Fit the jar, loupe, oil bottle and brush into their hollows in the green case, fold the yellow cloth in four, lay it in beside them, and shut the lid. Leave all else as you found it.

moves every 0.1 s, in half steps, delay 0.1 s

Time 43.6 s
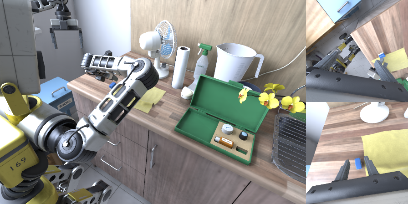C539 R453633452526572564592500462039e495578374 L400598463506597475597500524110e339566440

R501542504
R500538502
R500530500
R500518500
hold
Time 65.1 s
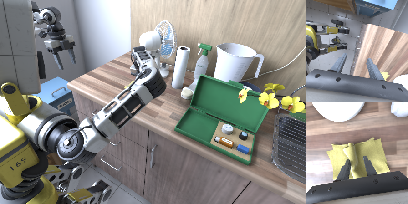C539 R495644456511597523591500459038e501585373 L404611440512599493552500585060e327569438

hold
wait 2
R500500500500500500462
R500502500
hold
R500504500
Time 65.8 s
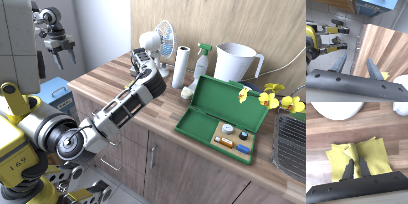C539 R494645456511597523591500459008e502585373 L404611440512599493552500585060e327569438

hold
hold
R500488500
R500474500
R500458500
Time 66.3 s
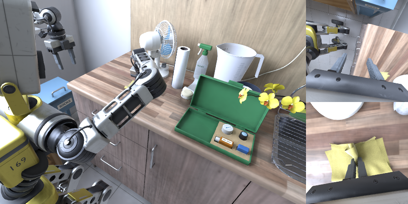C539 R495645456511597523591500459008e502585373 L404611440512599493552500585060e327569438

R500450500
R500452500
R500462500
R500478500
hold
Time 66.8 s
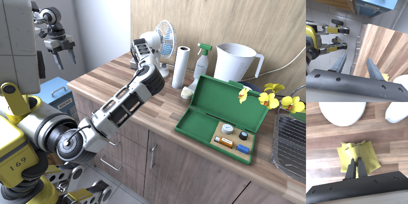C539 R495634456511597523591500459008e500581372 L404611440512599493552500585060e327569438

hold
hold
R500478500
R502456500
R503442495
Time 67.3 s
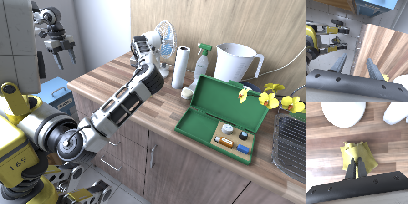C539 R495629456510597523591500459008e499581372 L404611440512599493552500585060e327569438

R509444488
R525456467500502500500
R543474445500504500500
R552490432500506500500e536490432 L500500500
R555498428500506500500
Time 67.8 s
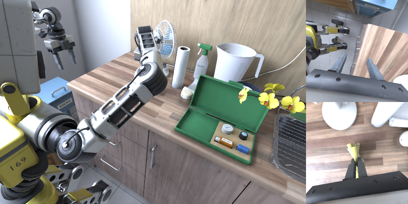C539 R501618448511597524591500458008e501577366 L404611440512599493552500585060e327569438

R555502428500504500500
R557502427500504500500
R555502428498506500500
R555502428498506500500
R555502428500504500500
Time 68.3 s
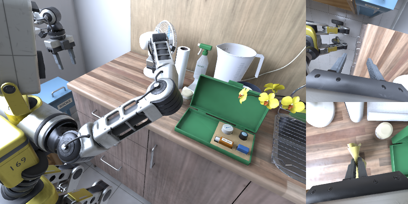C539 R515619430512596523589500454008e511578346 L404611440512599493552500585060e327569438

R557502425500504498500e517518432
R557502425498506499500e514520435
R555502430498506500500e513524440
R555508436500504500500e510526446
R554514442500504500500
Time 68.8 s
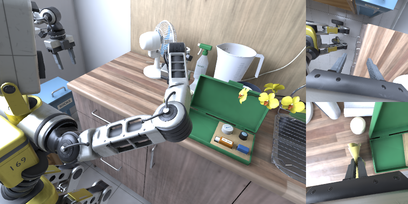C539 R532619408513596523586500449008e516584328 L404611440512599493552500585060e327569438

R555520452
R553524463
R552530467
R550530470
R549532470
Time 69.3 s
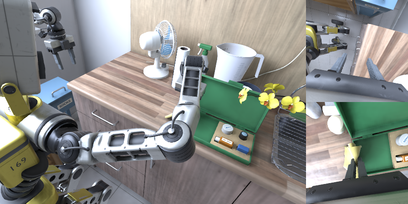C539 R545625398513597522586500448008e518592319 L404611440512599493552500585060e327569438

R545532473
R543532474
R541532474
R540532476
R538532477
